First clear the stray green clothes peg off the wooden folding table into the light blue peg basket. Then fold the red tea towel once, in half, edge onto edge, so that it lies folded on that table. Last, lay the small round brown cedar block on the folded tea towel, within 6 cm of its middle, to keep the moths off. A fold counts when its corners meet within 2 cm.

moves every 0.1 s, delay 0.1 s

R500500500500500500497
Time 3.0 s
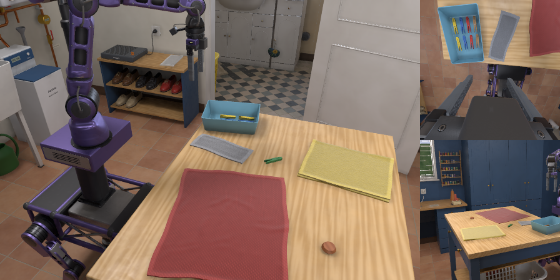C534 R487625546500600500465500406080e401551525

R507505495500498500500
R519512488500495499496
R530518481500492499500
R537522477500489498496
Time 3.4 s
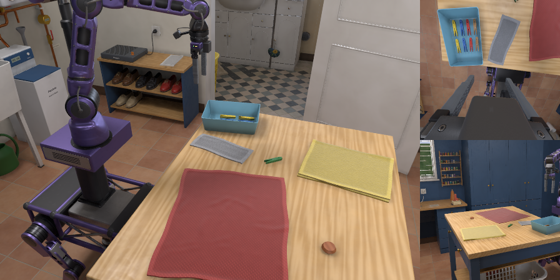C534 R494629541501600500471500404073e407552525

R541526474500488498500
R543527473500488498496
R543526473500487498500
R542526473500487497496
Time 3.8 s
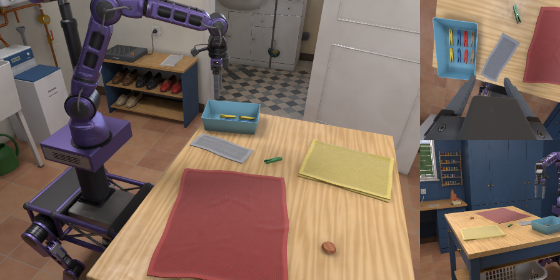C534 R509639531503600500487500401065e419557524

R542526473500488497500
R543526473500488497496
R543527474500488498500
R542526474500488498496
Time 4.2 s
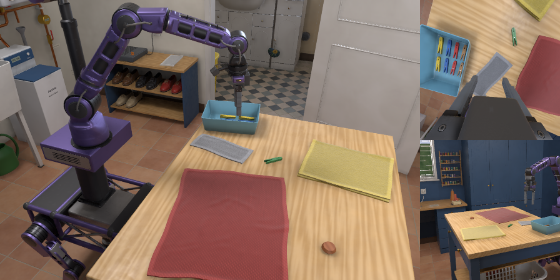C534 R528650519505600501506501400057e436566519

R543527473500487497500
R543526472500487497497
R540525474500488498500
R537523477500490498500
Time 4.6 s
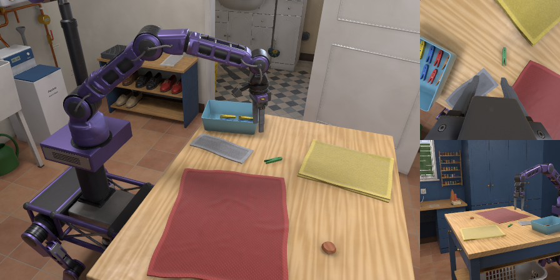C534 R546662508507600503525501403050e452582513

R531519481500491498500
R526516484500493498500
R518510489500495498500
R508504495500498499497
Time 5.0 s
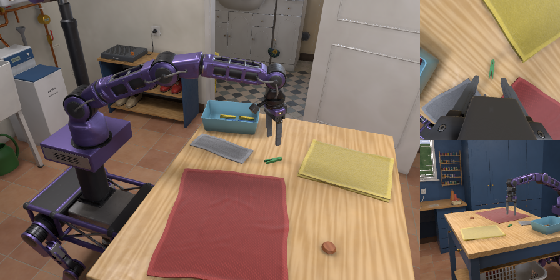C534 R559670499509600504537501407050e465605507

hold
hold
hold
hold
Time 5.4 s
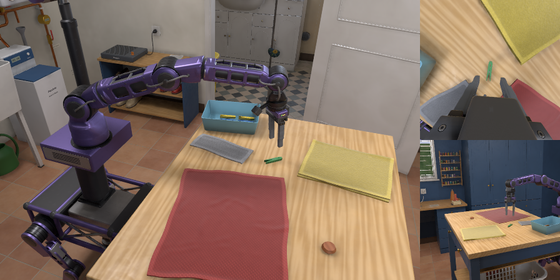C534 R559670499509599504537500407047e466606507

R501511501
R501524501500500500496
R501533502
R501534501500500500494
R502532501
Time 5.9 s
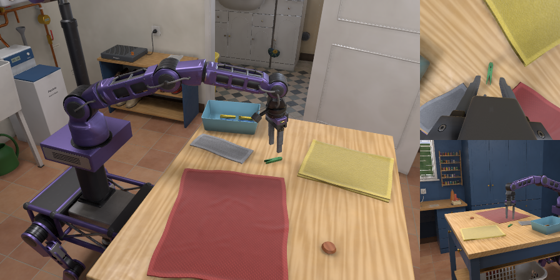C534 R559680500509599504537500407042e467608507

R501528501
R501521501
R500515500
R500508500
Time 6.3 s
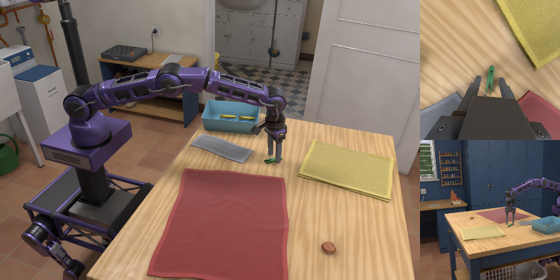C534 R560690500509599504537500407041e468611507

hold
hold
R500501500500500500470
hold
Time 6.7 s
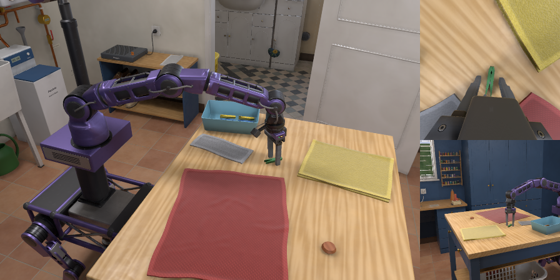C534 R560692500509599504537500407041e468612507

hold
hold
R500501501500500500496
hold
hold
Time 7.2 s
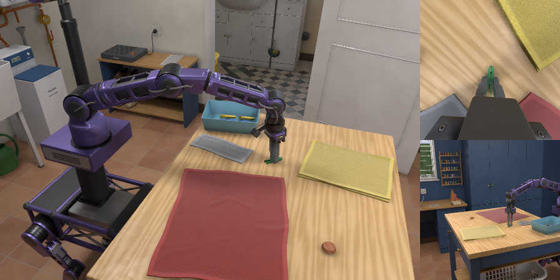C534 R560692500510599503537500407013e468611507

hold
R497488505501500500508
R494474509
R492460512
R490455515
